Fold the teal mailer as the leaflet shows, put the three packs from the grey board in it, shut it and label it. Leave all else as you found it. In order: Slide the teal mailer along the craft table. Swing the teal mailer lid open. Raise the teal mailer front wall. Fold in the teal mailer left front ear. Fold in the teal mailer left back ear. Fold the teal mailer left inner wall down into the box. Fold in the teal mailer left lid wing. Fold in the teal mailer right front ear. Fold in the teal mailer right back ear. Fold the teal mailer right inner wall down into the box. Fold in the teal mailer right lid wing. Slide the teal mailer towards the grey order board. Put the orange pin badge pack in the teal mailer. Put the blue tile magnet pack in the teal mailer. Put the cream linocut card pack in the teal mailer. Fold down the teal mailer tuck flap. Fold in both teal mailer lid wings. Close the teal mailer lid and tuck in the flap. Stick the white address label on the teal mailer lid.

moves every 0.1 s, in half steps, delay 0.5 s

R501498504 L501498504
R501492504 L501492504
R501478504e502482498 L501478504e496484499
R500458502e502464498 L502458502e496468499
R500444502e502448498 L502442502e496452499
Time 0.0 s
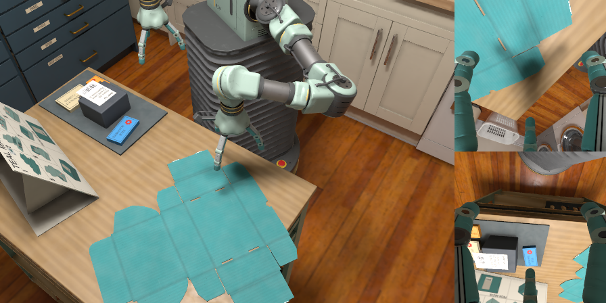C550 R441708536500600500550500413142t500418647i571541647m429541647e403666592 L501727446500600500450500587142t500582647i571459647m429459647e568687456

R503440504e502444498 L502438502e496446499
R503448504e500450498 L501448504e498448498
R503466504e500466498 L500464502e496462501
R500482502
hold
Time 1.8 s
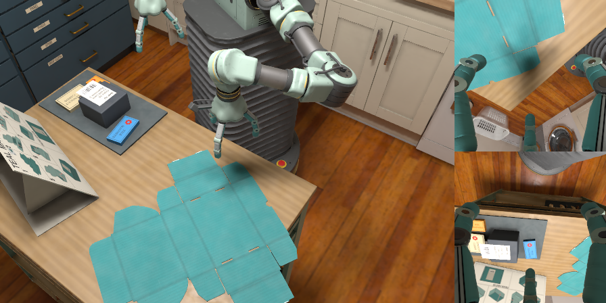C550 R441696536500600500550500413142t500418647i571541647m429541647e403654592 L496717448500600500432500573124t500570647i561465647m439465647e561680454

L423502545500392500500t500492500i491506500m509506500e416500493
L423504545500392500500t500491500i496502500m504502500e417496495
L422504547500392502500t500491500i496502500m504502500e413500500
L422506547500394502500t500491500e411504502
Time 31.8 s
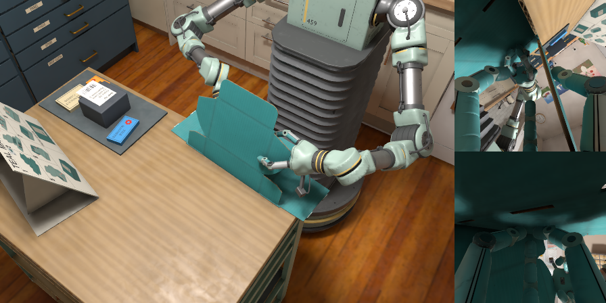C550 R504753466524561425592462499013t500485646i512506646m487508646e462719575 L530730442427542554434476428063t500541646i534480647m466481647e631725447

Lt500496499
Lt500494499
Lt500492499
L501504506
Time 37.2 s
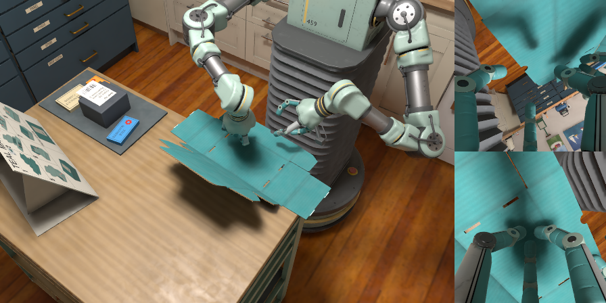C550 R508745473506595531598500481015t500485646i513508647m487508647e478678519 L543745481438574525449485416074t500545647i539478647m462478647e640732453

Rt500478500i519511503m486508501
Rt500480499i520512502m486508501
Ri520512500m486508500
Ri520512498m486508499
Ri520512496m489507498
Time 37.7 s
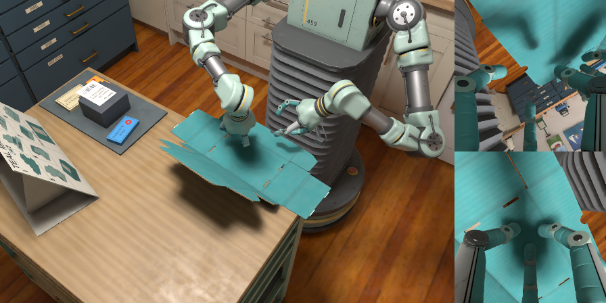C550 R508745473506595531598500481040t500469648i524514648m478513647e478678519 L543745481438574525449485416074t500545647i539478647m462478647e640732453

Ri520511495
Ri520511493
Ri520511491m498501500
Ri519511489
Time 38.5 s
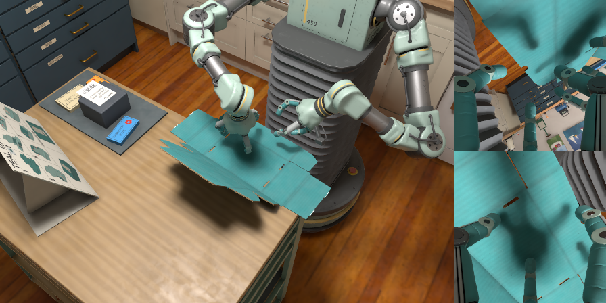C550 R508745473506595531598500481109t500446647i570541646m454527646e478678519 L543745481438574525449485416074t500545647i539478647m462478647e640732453

R496532501 L500558502
R498530500496500501500t500501499 L500552502
R500528502t500502499 L500534502
R501524504t500502499i501501498 L500516502
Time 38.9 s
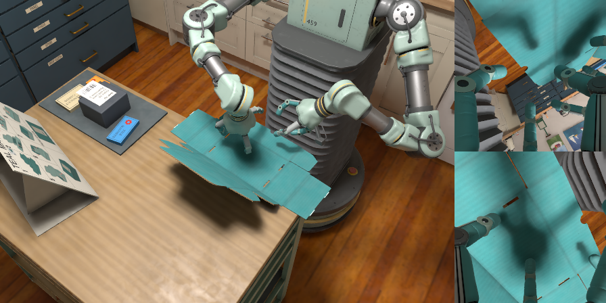C550 R508746473506595531598500481126t500446647i591553633m453527646e477679519 L542745481438574525449485416074t500545647i539478647m462478647e641732454

Rt500502499m497500501
Rt500502500i502501497m494501503
Ri504502496m494499503
Rm494498503
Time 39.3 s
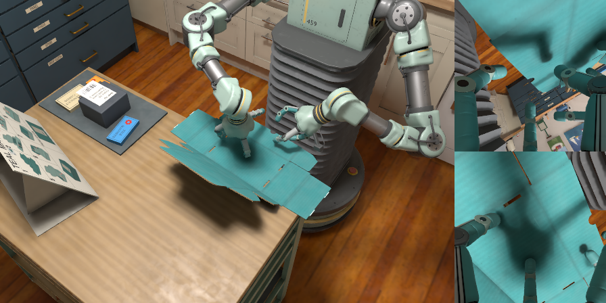C550 R507750472507596527598499482129t500447646i597556628m455527646e477682520 L542754481438574525449485416074t500545647i539478647m462478647e644736458

Rm492498502
Rt500499500i502501497m490498502
Rm488499501
Rm486499501
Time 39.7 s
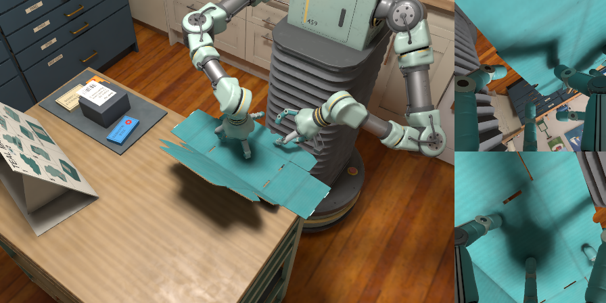C550 R507751472507597525598498481125t500449646i596556629m457526645e476683521 L543755481438574524449485416074t500545647i539478647m462478647e644736458

Ri503502496m485500500 L498496500
R497518508508500503500m485501500
Rm485501500
hold
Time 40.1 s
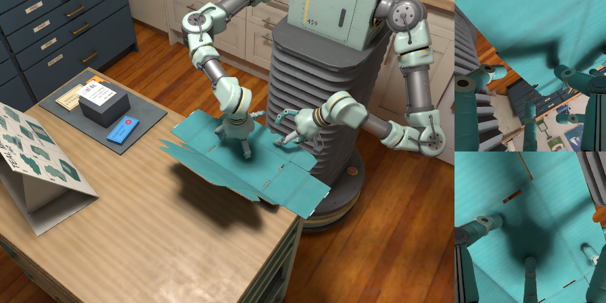C550 R508751472507597524598497482126t500449646i597556627m457525646e476683521 L543755481438574524449485416074t500545647i539478647m462478647e644736458

Rm487501501
Rm489500501
Rm490500502
Rm491499502 L498498502
Rm493498502
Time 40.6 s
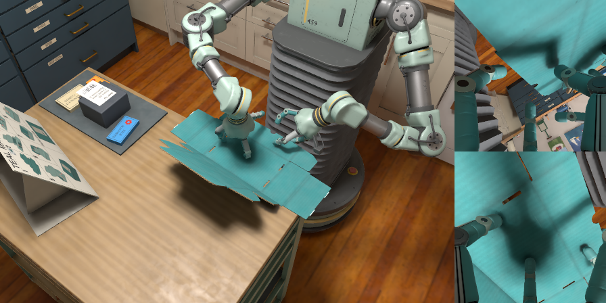C550 R508751472507597525598497482127t500449646i597556627m456525645e476683521 L542755481438574524449485416074t500545647i539478647m462478647e644736458

hold
R497518508m494497503
Rm495497503
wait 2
Rm493498502 L491498491
Rm492499502 L481498480
R497518510m491499502 L474498471
Rm490499502 L472494470
Rm489500502 L479478477
L486456484
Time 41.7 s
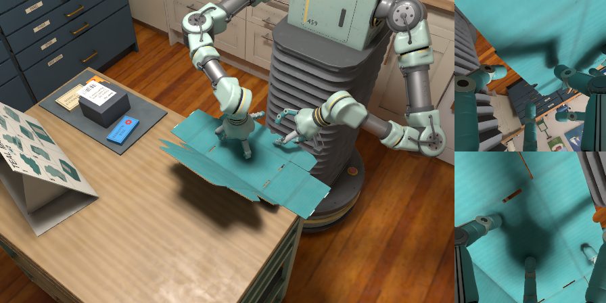C550 R508751471507597525598497482126t500448646i597556627m458525645e476683521 L542755481438574525449485416074t500545647i539478647m462478647e643736458

Rm488500501 L488440487
Rm487500501 L488432487
L483432482
L478432475i498504500
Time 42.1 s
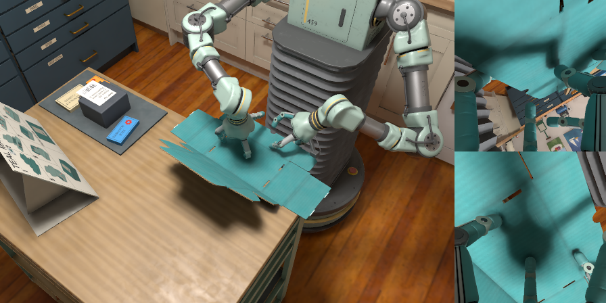C550 R508751471507597525598497482126t500448646i597556627m457525645e476683521 L538753476438574525449485416074t500545647i539478647m462478647e640735456

Rm489500501 L471438468i496505500
Rm491500502 L467444462i496506500
Rm492500502 L462456455i495507500
Rm494500502 L457466449i494509499
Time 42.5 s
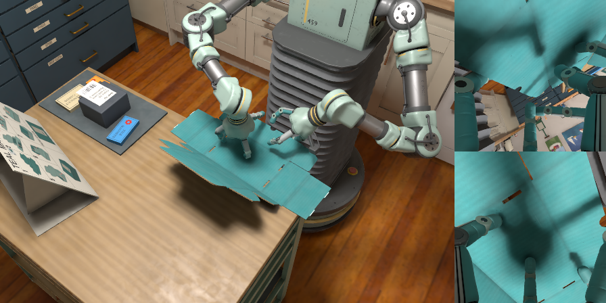C550 R508751472507597525598497482127t500448646i597556627m456525645e476683521 L537745475438574525449485415077t500545647i542474647m462478647e636731452

Rm495500503 L454480446
Rm497500503 L458492447i494511499
Rm497500503 L482496458i494510499
Rm497500503 L511496474i495510499
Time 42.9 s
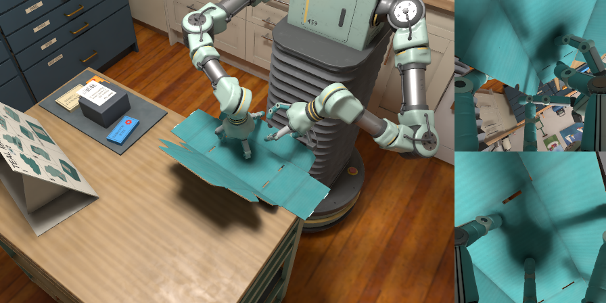C550 R508751472507597525598497482127t500449646i597556627m456525645e476683521 L533737470438574525449485415078t500545647i542473647m462478647e630725447

L532494486i496510499
Rm496500503 L543494492
Rm495500503 L533496493i501507500
Rm494500503 L520498495i502505500
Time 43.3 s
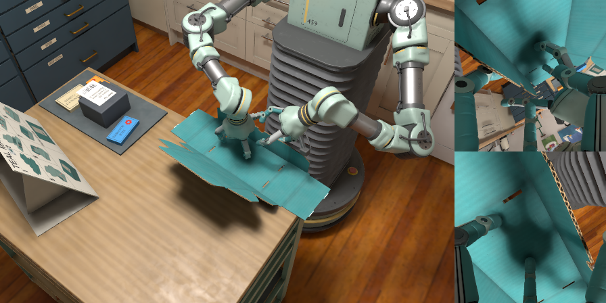C550 R507751471507597524598497482126t500449646i597556627m457525645e476683521 L527735461438574525448486415074t500545647i538476647m462478647e626722445

Rm492501502 Li503504500
Rm491502502 Li504503500
Rm489502501 Li505502500
Rm488503501 L500500500i506501500
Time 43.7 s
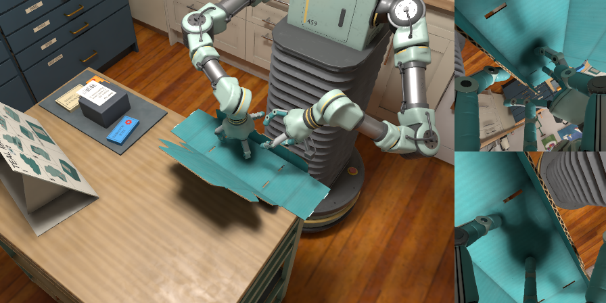C550 R507751471507597524598497482126t500448646i597556627m457525646e476683521 L533734460438574525449485415070t500545647i534481646m462478647e631721445

Ri498498503m487503501 Li506500500
Ri489493511
Ri488493511 Li504501501
Ri488493510 Li504501501
Li503501501
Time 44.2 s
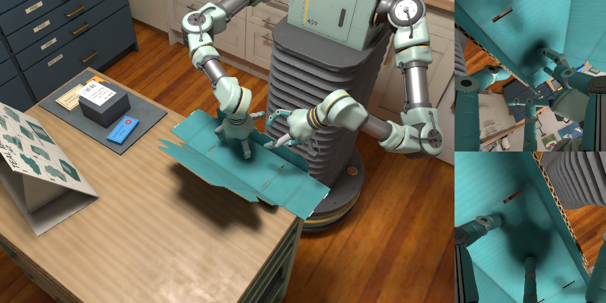C550 R507751471507597524598497482127t500448646i597557627m456525645e476683521 L533734460438574525449485416071t500545647i536481646m462478647e632721445

Ri499500500m489502501 Li502501500
Ri503502497
Rt500499500
Rm490501502
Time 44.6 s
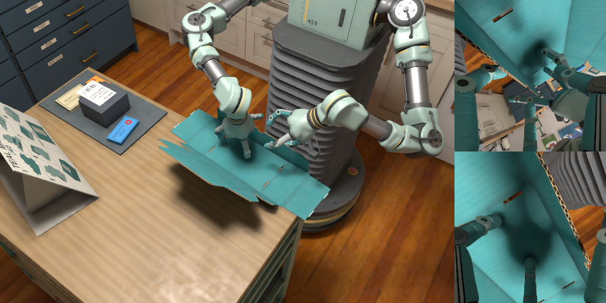C550 R507751472507597524598497482119t500448646i586550638m456526645e476683521 L533734460438574525449485415074t500545647i539479646m462478647e632721445

Rt500498501m491501502 Li501502500
Rm492500502
Rm493500502
Rt500499500m494500503 Li501502500
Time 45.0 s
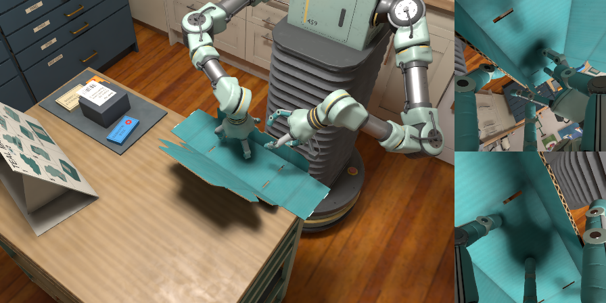C550 R507751472507597525598497482113t500448646i579546644m456526645e476683521 L533734460438574525449485415075t500545647i540477647m462478647e632721445

Rm494499503
Rm494499503 Li500503500
hold
Rm493500503
Rm492501502
Rm491502502
Rm489503502
Rm488504501
Rm487504501 Li500504500
Rm487505501
Rm487505501
hold
L510504499t500508500i508499500m492495500
L530514496500500500500t500517500i517494500m485491500
Rm487504501 L544520486510498497500t500520500i524490499m482490500
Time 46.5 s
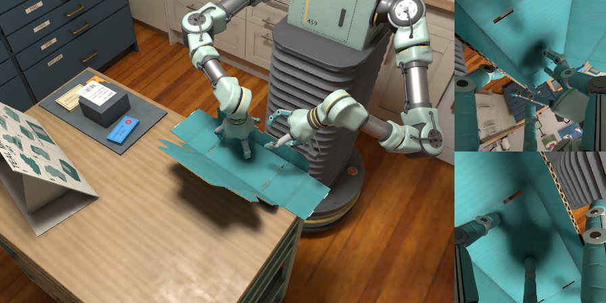C550 R507751472507597524598497482115t500446647i579546644m456526645e476683521 L533734460438574525449485415074t500545647i540477647m462478647e632721445

Ri507504495m487503501 L546520469523492493500i520490498
Ri507504495 L538518456537486489500i506494499
Rm488503501 L529514448543482488500i498498500
Ri503502497m489503501 L525512446546482486500i495500501e505504503
Ri502501498m490503501 L521510445546482486500
Rt500501500i502501498m491503502 L521510445546482486500
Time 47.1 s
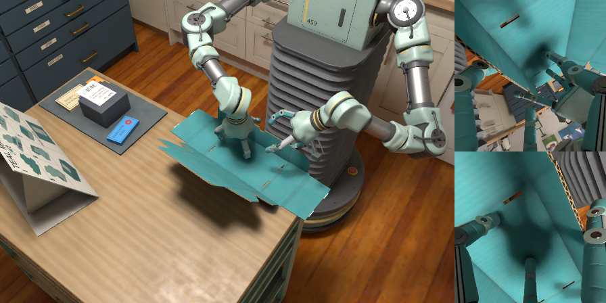C550 R507751472507597524598497482116t500446647i580546643m455526645e476683521 L538736458438574526449487415109t500562647i557471647m447469647e638722446

L521510447546480486500
L509506446539484489500
L489504447525490493500
L465500452
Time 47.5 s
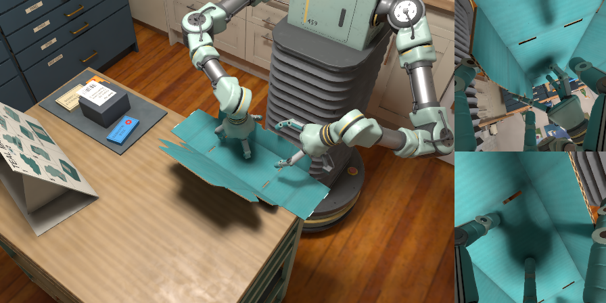C550 R508751472507597525598497482121t500446647i587550638m455525645e476683521 L543739451440571537457510410117t500566647i559467646m443467647e641722446

L450500458
L441498470
L435498485i499502500
L434498503i498503500
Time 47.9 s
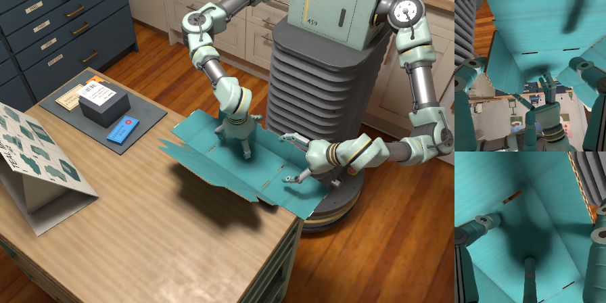C550 R508751472507597525598497482120t500447647i587550637m456525645e476683521 L546740442441565548467535412116t500566647i557467647m443467647e639721445

L436498523
L440498536500498500500
L442498546i498502501
L470498528
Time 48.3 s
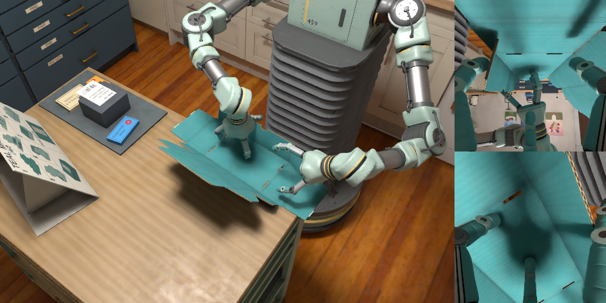C550 R507751472507597525598497482120t500447647i587550637m456525645e476683521 L538740436441564550468538413118t500566647i559465646m443467647e629718443

L513498492
L558498452
L585498428e553480487
L586498418i499499500
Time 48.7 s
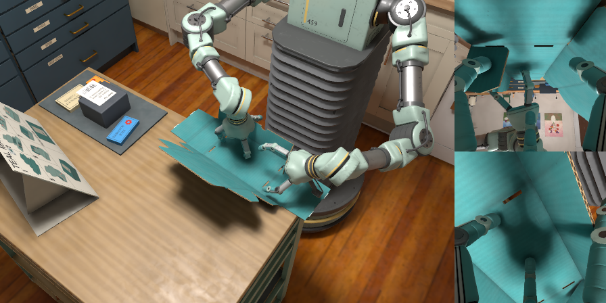C550 R507751472507597525598497482120t500447647i587550637m456525645e476683521 L529740438441564549469538413116t500566647i558468646m443467647e622719443

L571498412i500499500
L536498408i501499500
L493498406
L462498430
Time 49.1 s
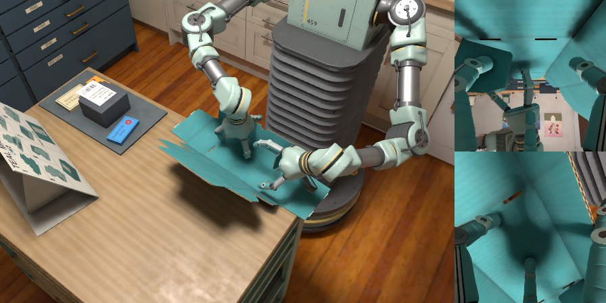C550 R507751472507597525598497482121t500447647i587550637m456525645e476683521 L531740437441564549469538413115t500566647i557469647m443467647e625718442

L450496473
L452496515
L455498538
L470498548
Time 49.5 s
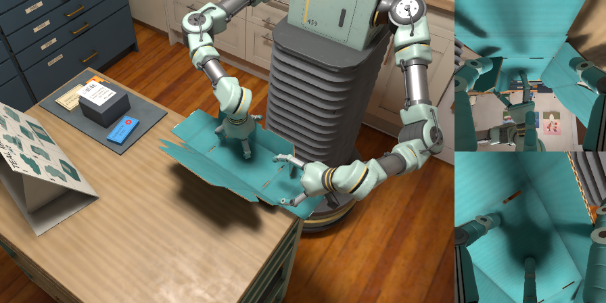C550 R508751472507597525598498482120t500447647i587550637m456525645e476683521 L541740423441564549469538413116t500566647i556468647m443467647e626712439

L495498553
L516500556
L526498559
L519498562t500499500
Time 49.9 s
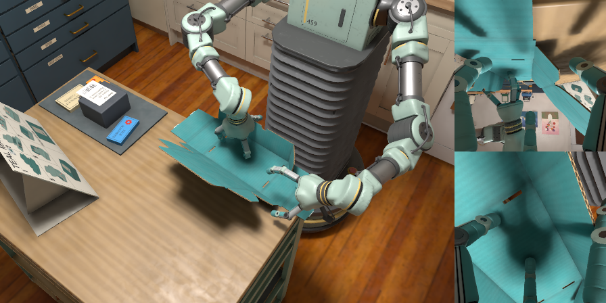C550 R507751472507597525598497482121t500447647i587550637m456525645e476683521 L534740418441564549469539413116t500566647i557468647m443467647e618709439

L504498562e521534517
L484500561
L467498555
L454498551t500497501
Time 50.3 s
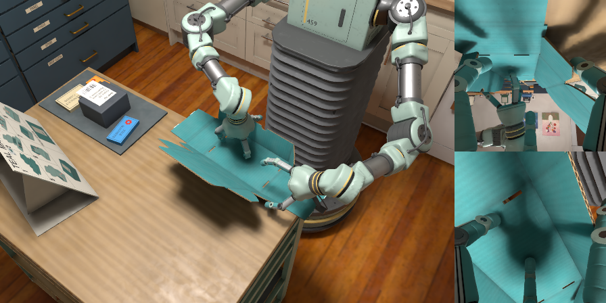C550 R507751472507597525598497482121t500447647i587550637m456525645e476683521 L533740426441564549469538413116t500567646i557468647m443467647e623714440

L448498549
L444498548
L444500548t500497500i499498499
L442500550
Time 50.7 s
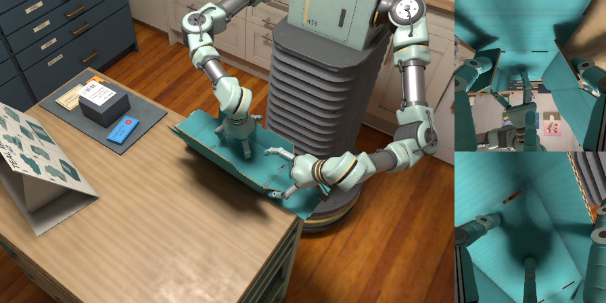C550 R508751472507597525598498482121t500447647i587550637m456525645e476683521 L534740435441564549469538413117t500568646i557468647m443467647e626719443

L444500548
L466498529
L506494497
L540494470t500501500
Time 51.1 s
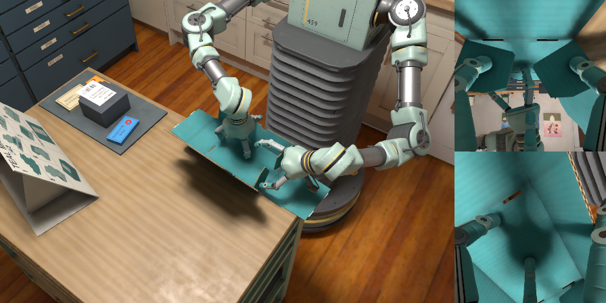C550 R508751472507597525598498482120t500447647i587550637m456525645e476683521 L526740442441565548470538413117t500567647i559468647m443467647e620721444

L566492449m495496499
L578488435t500502500e552478483
L580488433m499499499
L567490444i501500501
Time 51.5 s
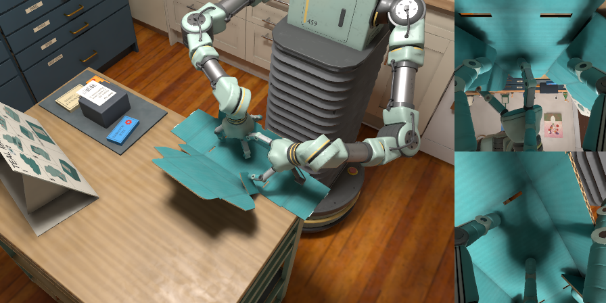C550 R507751472508597524598497481122t500447647i587551637m455527645e475684522 L520740447441564549469538413111t500564647i557467646m447470647e616722446

L544492466t500501500m501501500
hold
Li500501500
hold
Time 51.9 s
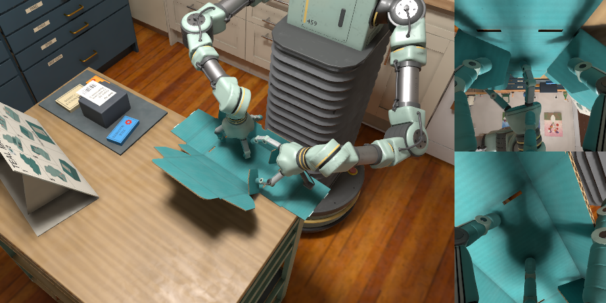C550 R507751472507597524598497481121t500447647i588551637m456525645e476683521 L529739440441564549469538413116t500565647i556467646m442466646e624719443

hold
Rt500501499i501501499m495503502
Ri499499501
Rt500501500
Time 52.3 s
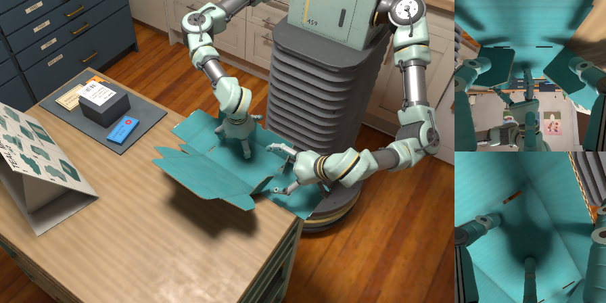C550 R507751472507597525598497482121t500447647i588550637m456525645e476683521 L536738434441564549469538413117t500566647i557466647m443467646e628717442

Rm495503502
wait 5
Ri498500501m494503502
Ri497499502
Rm493503502
hold
Rm494503502
hold
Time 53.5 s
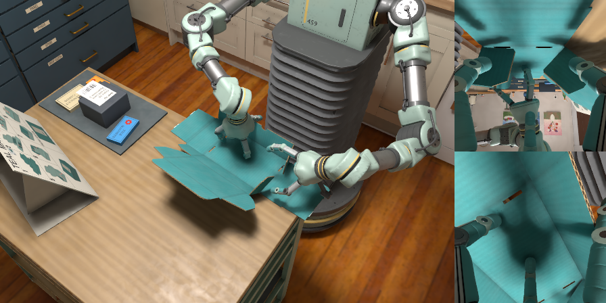C550 R507751471507597525598498481119t500448646i587550638m456526645e476683521 L536738434441564549469538413116t500566647i557467647m443467646e628717442

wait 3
L514498512500484500500
L532498524500470500500
L549498534500456500500
L555496537500450500500
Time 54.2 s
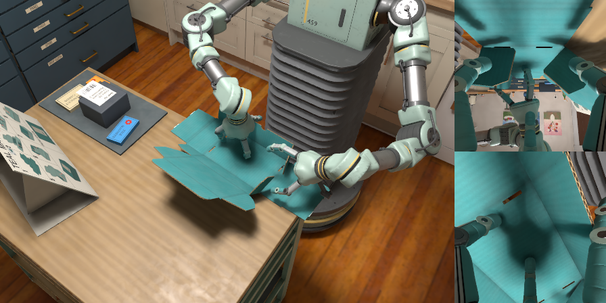C550 R507751472507597525598497481119t500448647i586549639m456525645e476683521 L536738434441564549469538413116t500566647i557467647m443467646e628717442

L554494539500448500500
L548496542500450500500e578548554
L527496547500458500500
L501498550500466500500
L469496553
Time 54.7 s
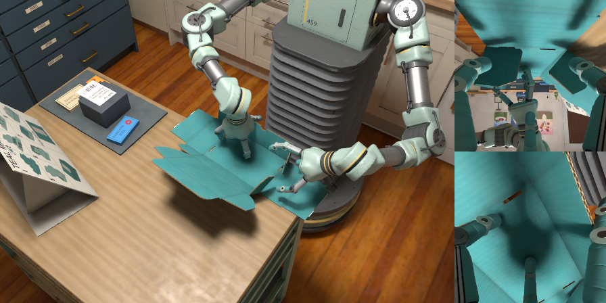C550 R507751471507597525598497481118t500448647i586549639m456525645e476683521 L541738437434564539483538409116t500566647i557467647m443467646e640723447

L450498549
L449498527500496502500
L458498506
L470498486
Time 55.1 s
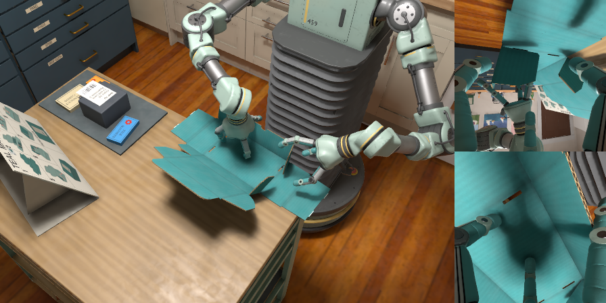C550 R508751472507597525598497481118t500448647i586549639m456525645e476683521 L547738443426565520507538408116t500566647i557467647m443467646e650730454

L477498479500500500500
L483498482
hold
hold
